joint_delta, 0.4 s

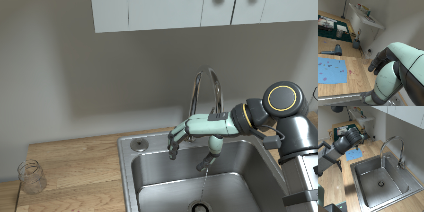R joints 94 115 94 38 51 -94 -45, 180 -511 288, 33 6 -94, 82 -51 25, 48, tips 15 16 124, 21 78 125, 4 79 125, -12 80 122. Torso joints 621. Camera 340 -130 772, -18 -75 -63, -98 21 3

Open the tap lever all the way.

R653454497499573500521502t500498500i500501500m500500500r500500500
